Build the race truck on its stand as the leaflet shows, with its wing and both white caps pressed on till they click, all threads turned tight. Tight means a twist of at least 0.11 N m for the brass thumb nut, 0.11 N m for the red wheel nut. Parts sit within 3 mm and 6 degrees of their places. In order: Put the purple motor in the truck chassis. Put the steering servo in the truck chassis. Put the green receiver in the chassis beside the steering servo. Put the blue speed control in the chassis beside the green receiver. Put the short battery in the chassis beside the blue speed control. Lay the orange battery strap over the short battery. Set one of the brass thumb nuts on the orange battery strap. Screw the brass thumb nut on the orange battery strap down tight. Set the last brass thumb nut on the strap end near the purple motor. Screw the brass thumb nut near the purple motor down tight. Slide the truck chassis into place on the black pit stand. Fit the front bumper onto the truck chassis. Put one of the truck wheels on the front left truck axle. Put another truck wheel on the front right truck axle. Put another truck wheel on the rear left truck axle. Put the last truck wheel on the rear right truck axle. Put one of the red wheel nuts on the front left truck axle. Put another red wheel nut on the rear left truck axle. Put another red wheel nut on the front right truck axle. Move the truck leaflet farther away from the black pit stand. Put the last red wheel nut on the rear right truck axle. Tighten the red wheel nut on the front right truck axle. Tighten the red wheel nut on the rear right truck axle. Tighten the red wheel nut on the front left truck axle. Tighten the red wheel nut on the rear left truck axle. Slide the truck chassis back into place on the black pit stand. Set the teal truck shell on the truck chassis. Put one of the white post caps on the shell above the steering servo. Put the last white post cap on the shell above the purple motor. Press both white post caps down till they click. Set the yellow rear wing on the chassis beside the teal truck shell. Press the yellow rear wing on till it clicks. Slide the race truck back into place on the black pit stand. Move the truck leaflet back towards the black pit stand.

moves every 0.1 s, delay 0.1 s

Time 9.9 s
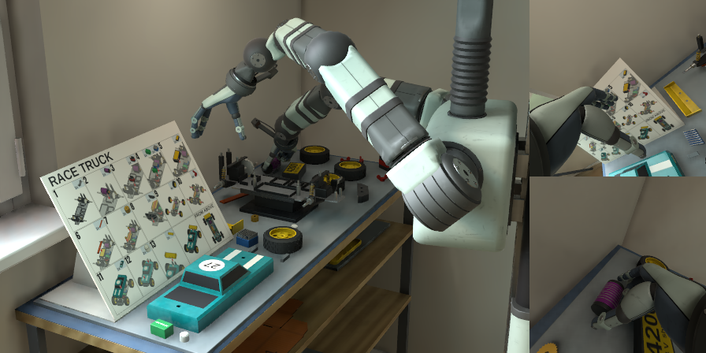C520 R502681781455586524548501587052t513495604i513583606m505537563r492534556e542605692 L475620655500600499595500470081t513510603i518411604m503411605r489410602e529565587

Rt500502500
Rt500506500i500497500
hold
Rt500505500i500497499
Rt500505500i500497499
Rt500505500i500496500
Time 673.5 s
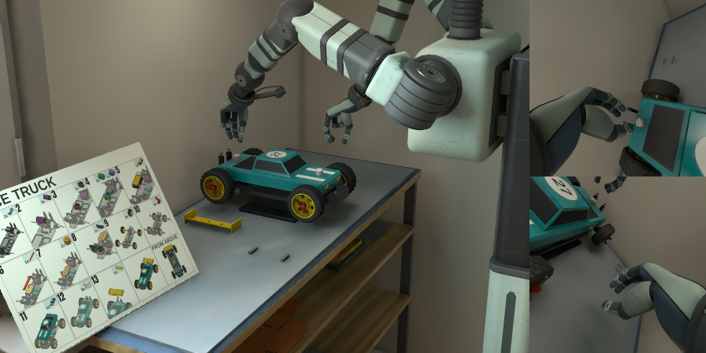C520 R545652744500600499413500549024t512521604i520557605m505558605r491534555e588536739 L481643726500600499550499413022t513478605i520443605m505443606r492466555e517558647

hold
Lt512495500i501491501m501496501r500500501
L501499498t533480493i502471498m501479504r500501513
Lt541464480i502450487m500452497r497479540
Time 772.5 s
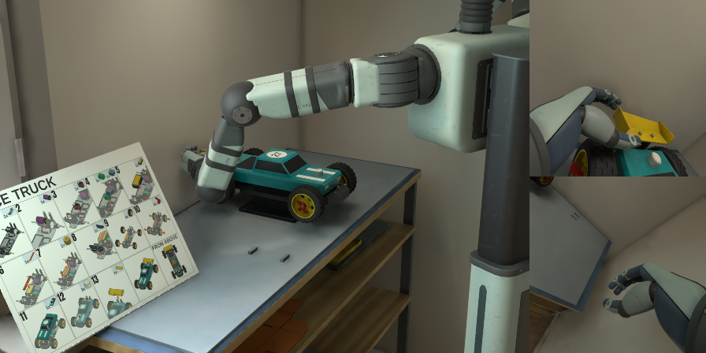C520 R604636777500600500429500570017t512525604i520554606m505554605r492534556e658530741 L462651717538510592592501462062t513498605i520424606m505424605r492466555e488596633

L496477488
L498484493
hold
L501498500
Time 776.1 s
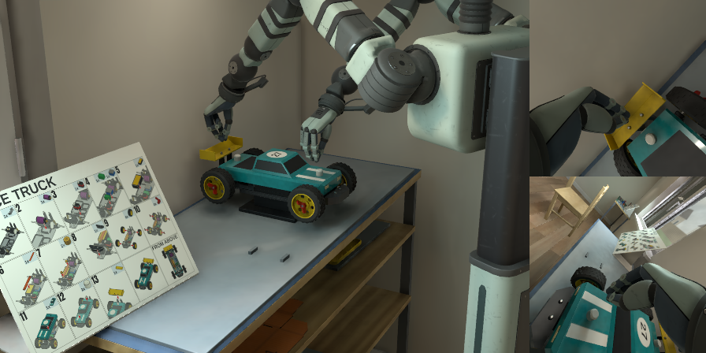C520 R527648690490599489430485430000t513535604i520542605m505541605r492535551e594555733 L472646731512599492586485451000t513464604i520459605m506460605r492466552e522545681

R501500500500500500500
R502500499 Lr500499499
R502501500 L501500499
R504509502e500512508 L502507498
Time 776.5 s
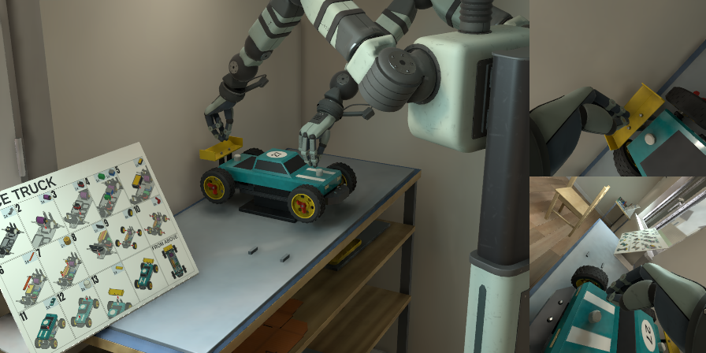C520 R527649690490599489430485430000t513535604i520542605m505541605r492535551e594555734 L472645731512599492586485451000t513465604i520459605m504459605r492465550e522545681

R505519503e500520513 L503514497m500501499
R504520502 L503515498
R503515501500499500500 L502512499
R501510500 L501508499
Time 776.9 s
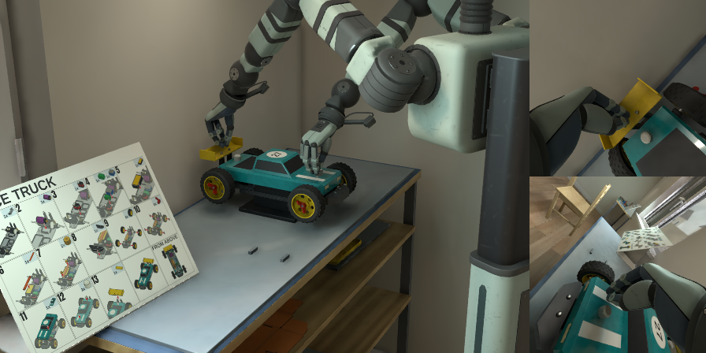C520 R528655691490599489430485430000t513535604i520542605m505541605r492535551e593562737 L473651730512599492586485451000t513465604i520459605m504459604r492465550e521549682

R501508499 L501506499t500497499
R500510500500500500500t502519492i497490496m499491495 L500506500
R500511500t505532480i495482491m498484489r500500499 L498507501
R499512500t507538471i493477487m497479485r500500498 L498509500500501500500m501501500
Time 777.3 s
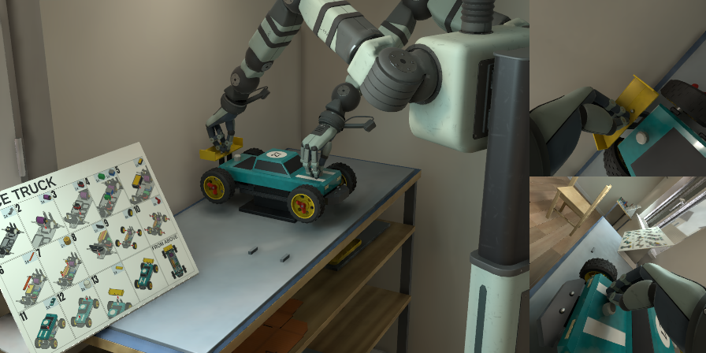C520 R528656691489599488431484430000t513538603i519542605m505541605r492535551e593563737 L473653730512599492586486451000t513465604i520459605m504459604r492465550e520550683

R499513501m497481486 L498510500
Rr500501498
Rr500501498 Lt503480491i498505497m499507496r500500501
Rt507534473i494482489 Lt506465479i496513492m498514490r499500500
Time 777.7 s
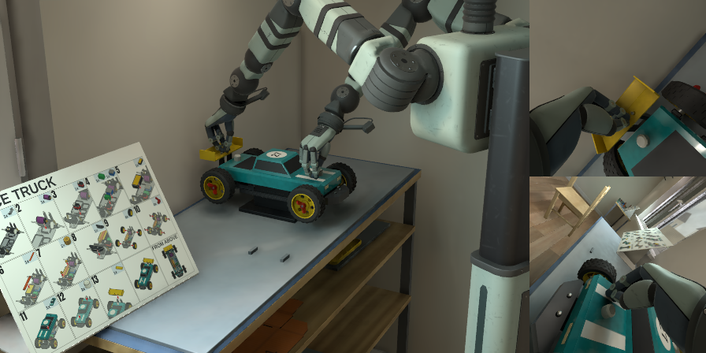C520 R527656691488599488431483430000t513542602i519538604m505539604r492536549e593564737 L472653731511599493585487450000t512467604i519462604m505461604r492465550e519552683

Rr500500499 Lt509458469i494518488m498518486r500500498
Rr500500499 L500510497t508461471
R501513503 L501512496i495517489r500499498
R501514504 L501515497t508464473r500499498
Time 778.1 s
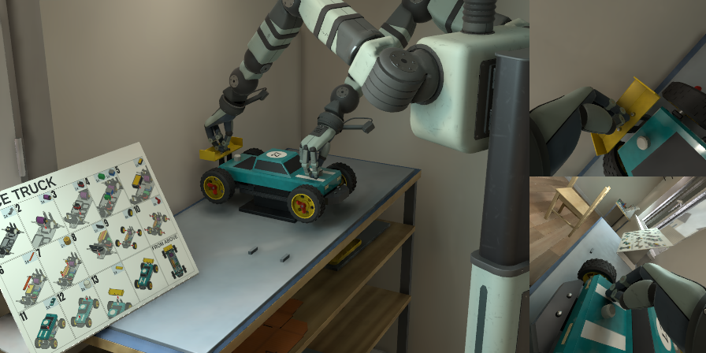C520 R527656690488598487431483430000t513542602i519538604m505539603r492536547e593564737 L472653731511599493585487450000t512460602i518464603m505461603r491465549e519552683

R499515504t505529479i496486492m498485490r500501498 L500521497i495516490
R498516505t503523485i498489495m498488493 L499526498
R497517506t501516490i499493497m498492496 L498529498
Rt500508495i502497499m498496499r500501498 L497531498
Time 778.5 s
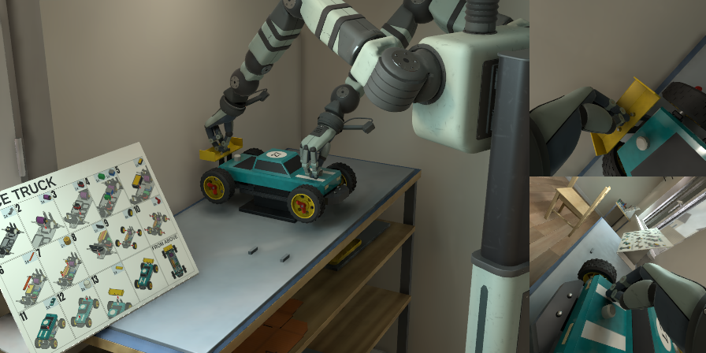C520 R527656691488598488431483429000t512540602i517538604m505540604r492537545e592565737 L472654732510599494586489450000t512460602i518464603m505462603r491464547e519554684

Rt502520487i498490496m496490495r499500500 L498530498
R493503504499500499500t505534473i494485491m496483488r500500501 L493506504499500499500
Rt506535473i495483490m497483488r500500502
Ri497482489
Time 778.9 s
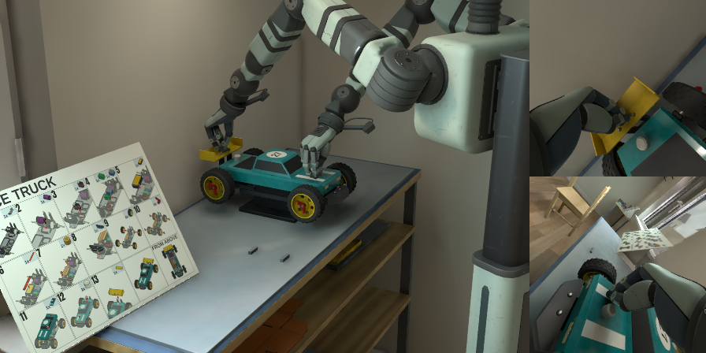C520 R526656691488598488431482430000t512540602i517537604m506539603r491537546e593565737 L471654732511599494585488450000t512460602i518464603m504462603r491464547e519553684

Rt507535473i496483489
Rm497482487 Lt508465473
Rt506532476i496485491m497484489r500500499
Rt504526482i498489494m497487492r500501498
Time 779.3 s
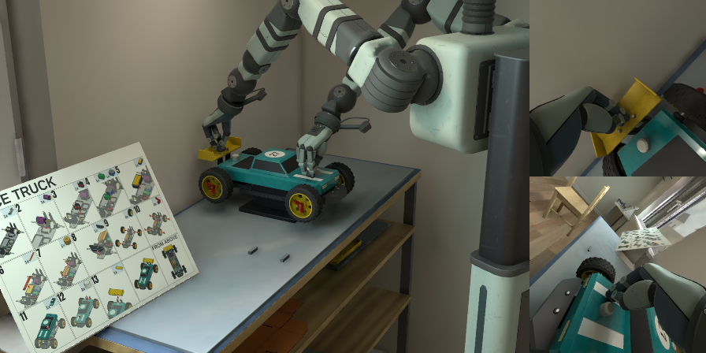C520 R525656692487598487431482430000t512541601i518537603m505539603r491537547e592565737 L470654733510599494586488450000t512460602i518464603m504462603r491464547e519553684

Rt502519487i499492496m498491495
Rt500512492i502496498m497495498r500501498
Rt499505496i505500500m497499500
Rt499497499i506505502m499503503
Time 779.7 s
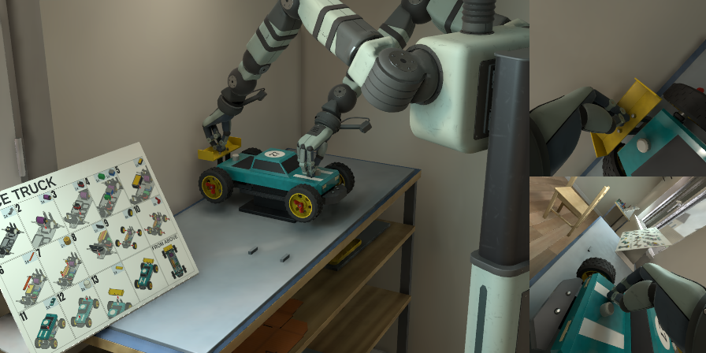C520 R525656692487598487431482430000t511541601i519536603m502539603r492537545e592565737 L470654733510599494586489450000t512460602i518464603m504462603r491464547e519553684

Ri503506502r500499502
Rr500499504
Rr500499504
Ri501502501r500499503
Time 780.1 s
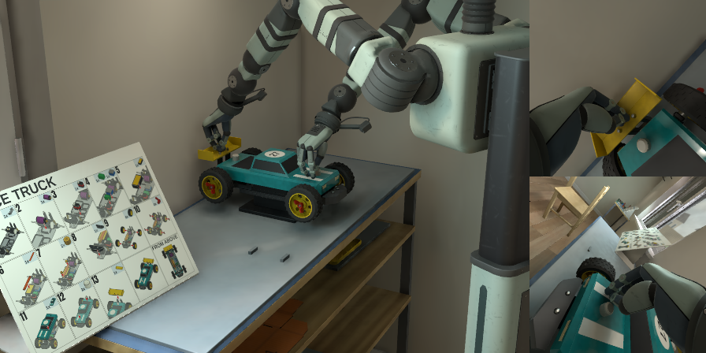C520 R525656692487598487431482430000t512538600i522540605m503539604r492536547e593565737 L470654733510599494586489450000t512460602i518464603m504462603r491464547e519553684

R502500499r500499502 L500503498
R502496498 L501498498
R502488497501500499500i499500500r500500501 L501490497
R503481496501501499500r500500501 L503482496499500499500m498517487
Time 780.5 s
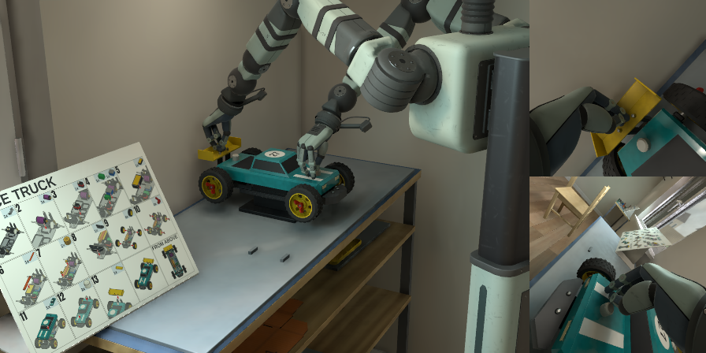C520 R525655692488598487431483430000t512538600i523542605m503540605r492535550e593562737 L470653733510599494586488450000t512460602i518464603m505462604r491464547e520551683

R505482495502501499500t497499501i498499500 L505482495499499498500
R506488495501501499500i499499500m500501500 L507487495
R504495497501500499500 L505494497499500499500t507466474i495516490m498517487
Rt498500500i499498499
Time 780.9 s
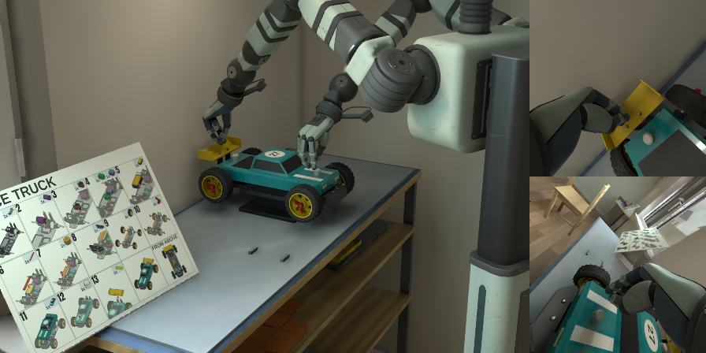C520 R527649690490599489430485430000t511537601i521542605m503542606r492535551e594557735 L472647731512599493586486451000t512460602i518464603m505462604r491464547e521547681

hold
R501500500m500499500 Lt506471480i496513492m498514490r500499498
L502499499t504477486i498509495m498510493
Ri499499500m501498499 Lt502484491i499506498m498507496r500499498
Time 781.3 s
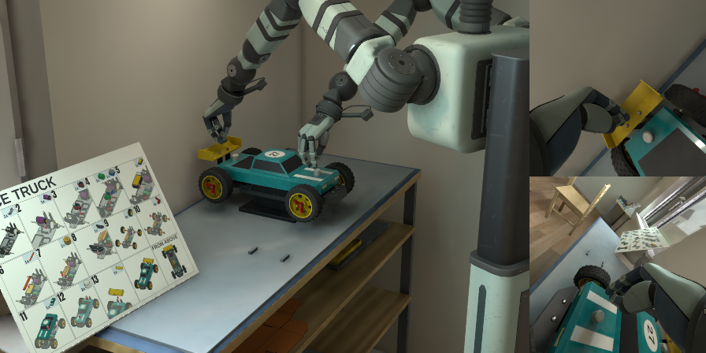C520 R526649690490599490430486430000t510537601i521540605m503542606r492535551e594557735 L471647731513599492586485450000t512460602i519463604m505461604r491463546e521547681

L503499499t500491494i501503499m498504498r500499498
L503499499t499499498i502499501m497500501
Lt498503500i501496502m497497502r500500501
Rt498501500 Lt499503500m500498502r500501503
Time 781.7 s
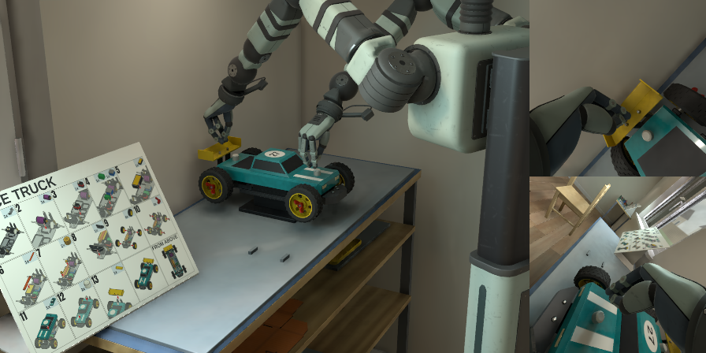C520 R527649690490599490430486430000t510537601i520540605m504542606r492535551e594557735 L472647731513599492586485450000t512461601i521461605m503460605r492463544e521547681

Lr500501504
Lm500499500r500501504
R502499500500502500500t498499500i500501500m499500499 L501499499501500502500t499503501i501498501m500498500r500501503
R503499502500506499500t498492501i501507501m500507500r500499502 L500500499503500505500t499515503i502488503m500486502r500501504
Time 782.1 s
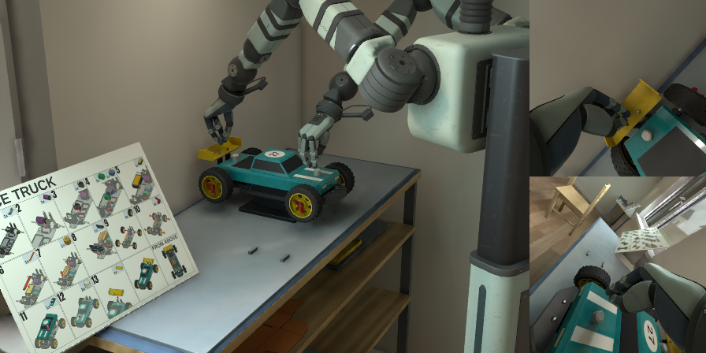C520 R526649690490599490430486430000t510537601i520540605m504542606r492535551e594557735 L472647731513599492586485450000t512463601i522458605m503459606r492464548e521547681

R503499503500510498500t498484502i501515501m500515501r500499504 L499499498504500507500t498528502i500474502m499473502r500501505
R503500503501511498500t499483502i501515501m501516501r500499504 L499499498504500508500t500529501i499472500m501475500r500501505
R503500503501511498500i500515500m501511500 L499499498504500508500i499481498m501481498
R503499503501511498500t501495500i499508499 L500500499504500507500t501509500i498491498
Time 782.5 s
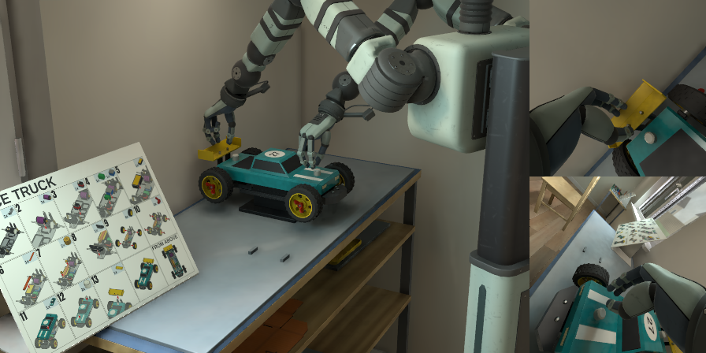C520 R527649692492599492421489440021t508522603i521553606m504557607r492534555e595555734 L471647730503600497586496450046t511490604i523432608m504433607r492466555e523546682

R503499504501511498500t502499500m500501499 L500499499504500507500i498497499m501496499
R503500503501510498500m500500499 L499499499505500508500i498499499
R503499503501510498500t502500501 L499500498505500508500t501499500
R503499503501511498500 L499500498504500507500
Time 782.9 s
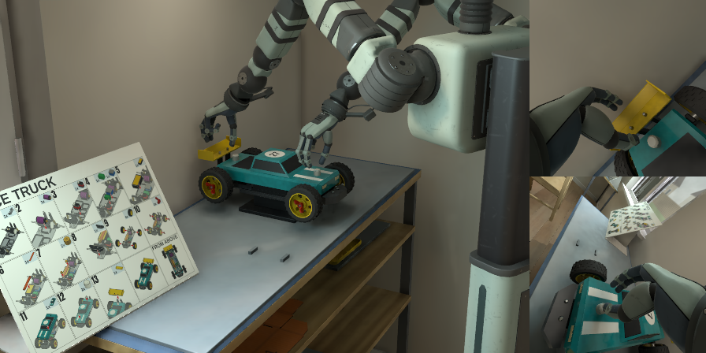C520 R528649693494600494412492453027t510519603i520559605m504560606r492534555e595552733 L470647730492600504586509450056t512496604i521427606m505426606r492466555e524546683

R503500504501511498500m501500500 L499500498504500507500
R503500504501511498500t501500500 L500500498504500508500
R503499504501511498500t501500500e500499499 L500500499503501506500
R503499503501510498500t502500501e500503504 L501501500
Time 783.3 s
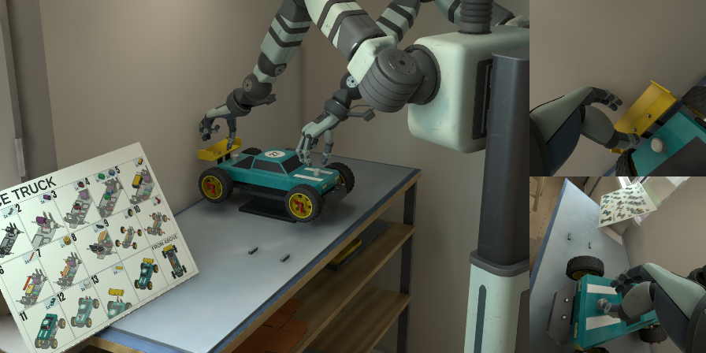C520 R529650695497600496406495467027t511519604i519559605m505560605r492534555e595551731 L468648730482598509584520450056t512495604i520427605m505426606r492466555e525547684

R503500503501510498500e500504505 L501501499
R503500503501510498500t501500500 L501502499
R503501502501508499500 L501503499
R502502500 L502503500
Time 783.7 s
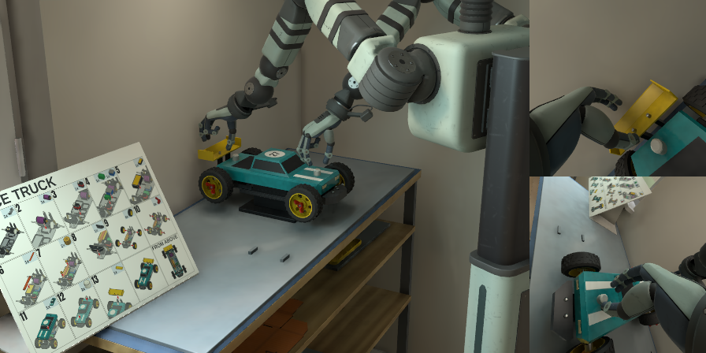C520 R529650696499600498402499481027t513519605i519559605m505560605r492534555e595551731 L468649730481598510584521450056t512495604i520427605m505426606r492466555e525548685

R502504500501501500500 L502503500
R502506500 L502503500
R501506500 L501504500
R501506500e499511507 L501504500
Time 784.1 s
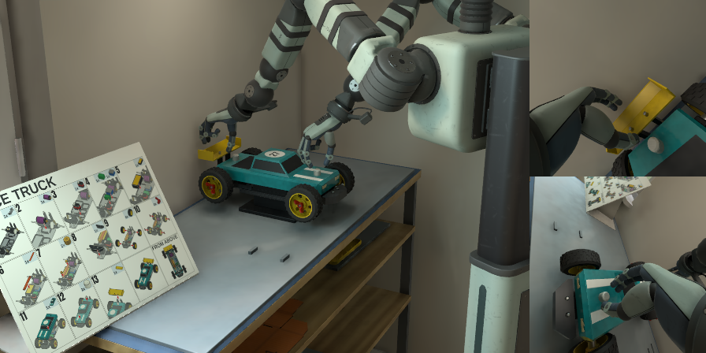C520 R530652697499600499401499483027t513519604i519559605m505560605r492534555e594552731 L468650730481598510584521450056t512495604i520427605m505426606r492466555e524549686

R501506500e500513510 L501505499
R501506500e500512510 L502505500
R502505500e499509507 L502504500
R502504500 L502504500
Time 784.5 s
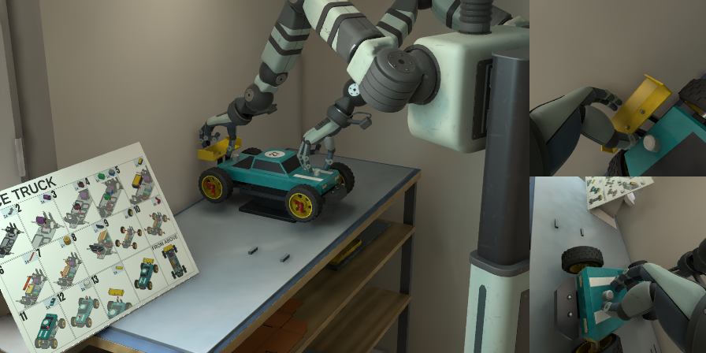C520 R529654697499600499401499483027t513519604i519559605m505560605r492534555e593557734 L468653730481598510584521450056t512495604i520427605m505426606r492466555e524551686

R501502500 L501503499
R501501499
hold
hold
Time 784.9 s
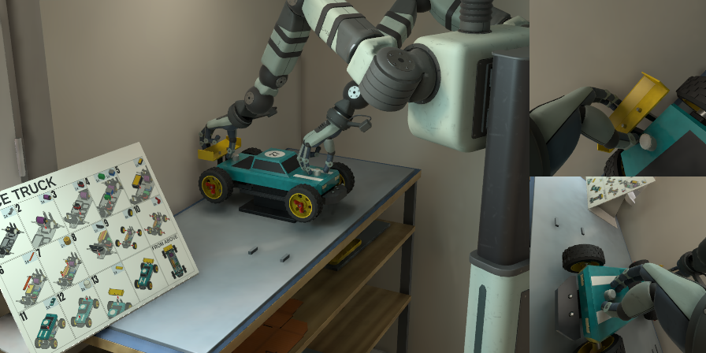C520 R529656697499600499401499483027t513519604i519559605m505560605r492534555e593557734 L468654730481598510584521450056t512495604i520427605m505426606r492466555e523552687

L502499500
hold
hold
L501500501
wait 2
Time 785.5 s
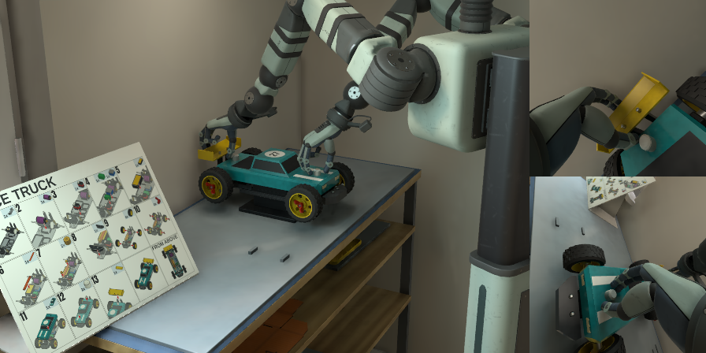C520 R529656697499600499401499483027t513519604i519559605m505560605r492534555e593557734 L468654730481598510584521450056t512495604i520427605m505426606r492466555e523552687

hold
L502498499t500495501i500503500m501504500
Lt500493501i500505500m501505500
L502498499m500505500
Lt500496500i500505500m500505500
Lt500502500i500505500m500506500
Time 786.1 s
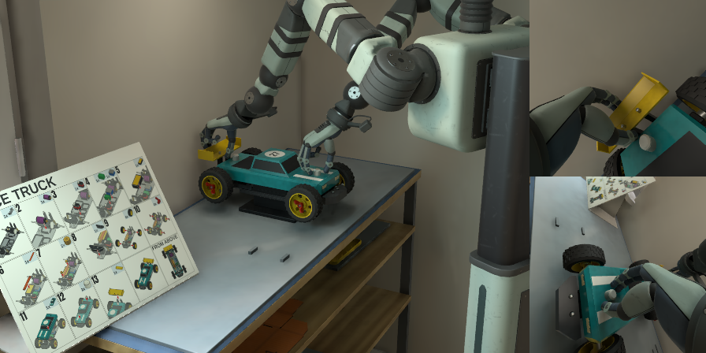C520 R529656697499600499401499483027t513519604i519559605m505560605r492534555e593557734 L468654730481598510584521450046t513489605i520431605m505431606r492466555e524552687

Lt500499500i499501500m500501500
L502498499m500500499r500500499
L503497499r500500498
L502496499t500497499m500502499
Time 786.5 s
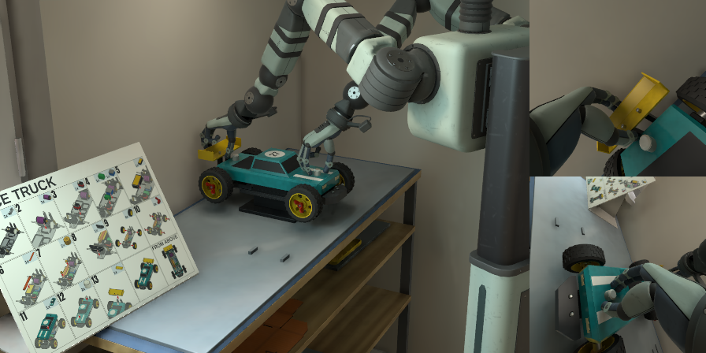C520 R529656697499600499401499483027t513519604i519559605m505560605r492534555e593557734 L468654730481598510584521450045t513490605i520432606m506432606r492466555e524551687

Li500502500r500500498
hold
hold
Rt500503500i500497500m500496500 L502497500t500499500i500501500m500501500
Rt500504500i500495500m500495500 Lt500500501i500499500m500499500r500500501
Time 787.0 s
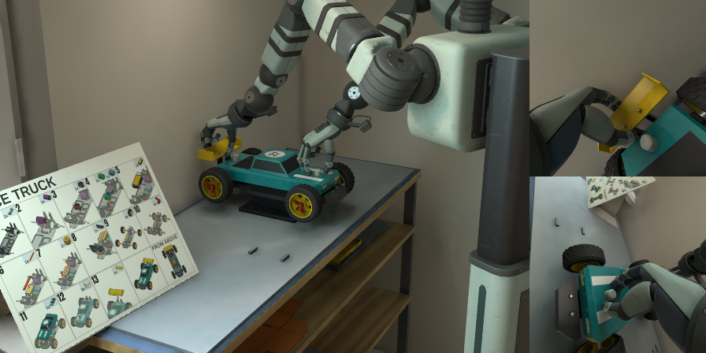C520 R529656697499600499401499483027t513519604i519559605m505559605r492534555e593557734 L468654730481598510584521450045t513489604i520432606m506432605r492466553e524551686

Rt500504500m500494500 Lt500501500
Rt500504500i500495500m500494500 Li500499500m500499500
Rt500503500i500495500m500494500 Lt500501500i500499500m500499500
Rt500503500i500495500m500494500 Lt500502500i500498500m500498500
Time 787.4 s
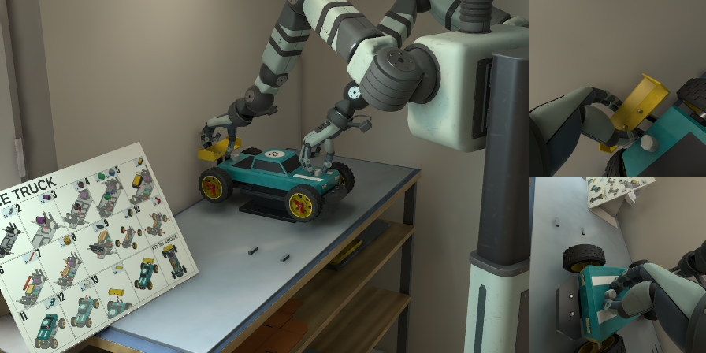C520 R529655697499600499401499483016t513524604i520553605m505552606r492534555e593557734 L469653730481598510584522450047t513490604i520430606m506430605r492466553e524551686

Rt500503501i500499500m500494500 Lt500505500i500496500m500496500
Rt500504500m500500499 Li500497500r500500501
Rt500503499i500497499m500497498
Rt501509497i499493498m499494497r500501498 Lr500500501
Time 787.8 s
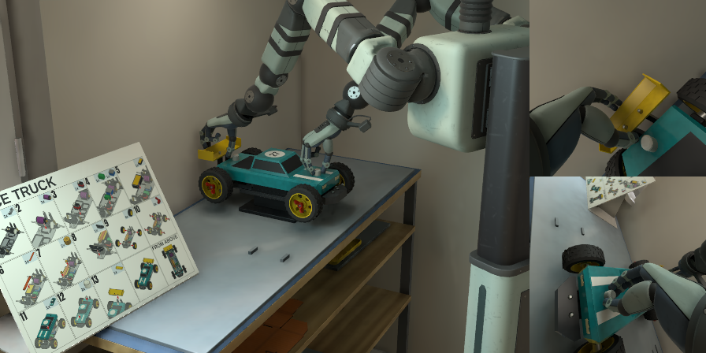C520 R529655697499600499401499483012t513526605i520552606m506550606r492534555e593557734 L468653730481598510584521450055t512494604i520427606m506427605r492466554e524551686

Rt501514495i499490497m499490496r500500497 Lr500500501
Rt501515495i498490497
Rt501513495r500500498 L501497499
Rt501510497i499493498m500493497r500500498 L502494499
Rr500500498 L502490500
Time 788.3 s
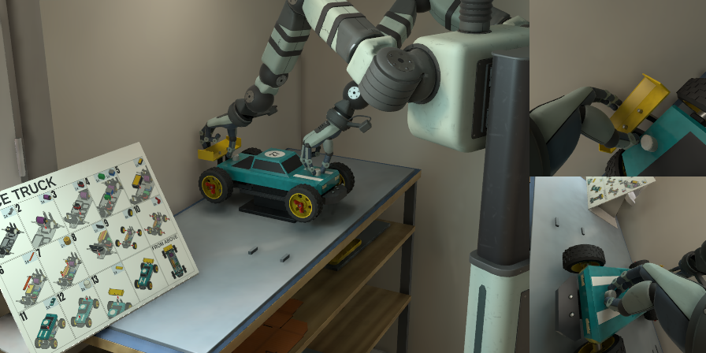C520 R529656697499600499401499483009t513528604i520550606m505548605r492534552e593557734 L468653730481598510584521450056t513495604i520427606m506426605r492466555e524550686

Rt502512496i499492497m500492497r500500498 L502484500
R503499499t502514495i498492497m500491496r500500498 L502481500
R504499498t502516495i498491497m499490496r500501498 L501480499
R506499498r500501498 L501484499
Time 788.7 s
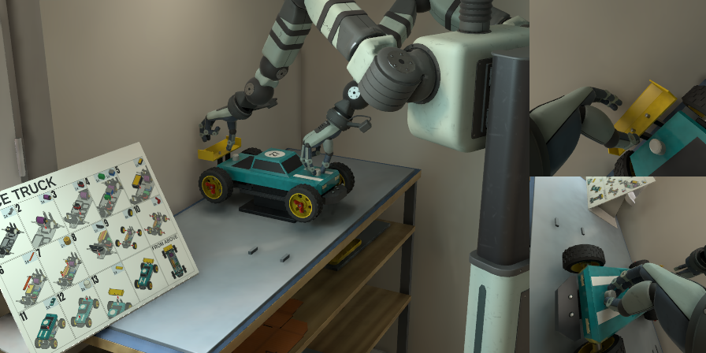C520 R529656697499600499401499483009t513528604i521549605m506549606r492534549e593557734 L468647730481598510584521450056t513495604i520427606m506426605r492466555e526545684

R507499497m499490495 L502488499
R506499497t502514495m500489495r500501499 L502492499
hold
hold
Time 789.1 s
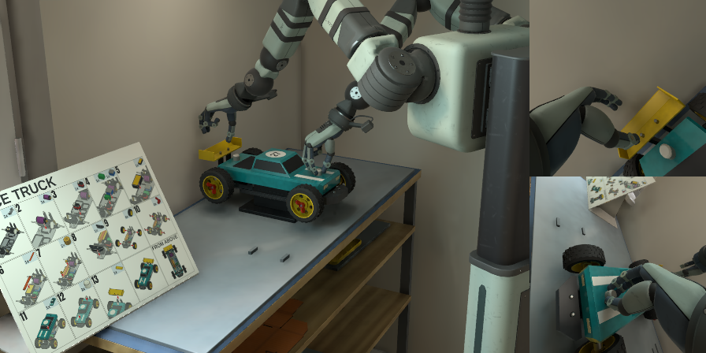C520 R530655696499600499401499483008t512529604i521549606m504549606r492535547e593557734 L468643730481598510584521450056t513495604i520427606m506426605r492466555e527543683

hold
hold
R504499497
R505499497
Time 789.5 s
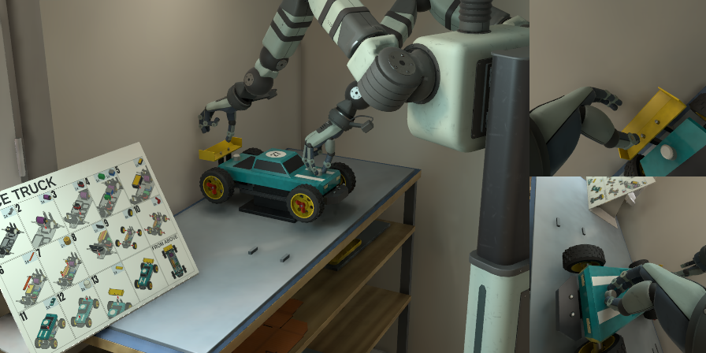C520 R530655696499600499401499483008t512529604i521549606m505549606r492536547e593557734 L468643730481598510584521450056t513495604i520427606m506426605r492466555e526543682

hold
hold
R503499498t503514494i497490496m500489494r500501499
hold
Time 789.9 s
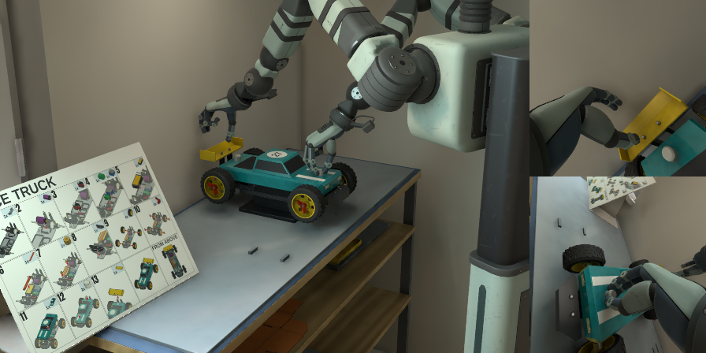C520 R531655696499600499401499483008t513529604i521549606m505549606r492536547e593557734 L468643730481598510584521450056t513495604i520427606m506426605r492466555e526543682

Rt502511496i498493497m500491496
R502499499t500504499i500498499m500497499r500499501
Rt500500501i501500500m499500500
R501499499i500501500m500501500
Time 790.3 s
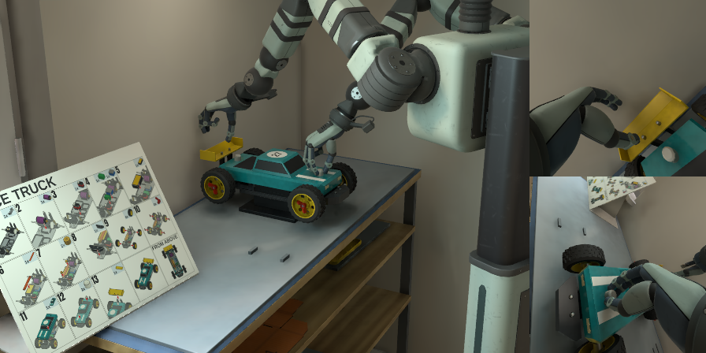C520 R531655696499600499401499483010t513527604i521550605m505550606r492536547e593557734 L468643730481598510584521450056t513495604i520427606m506426605r492466555e526543682

R501498499t500499500m500501500
R501493499i500501500m500501500
R501487499t500497499i500503500m500503500 L501499500
R501481500t500494500i500507500m500508499r500499502
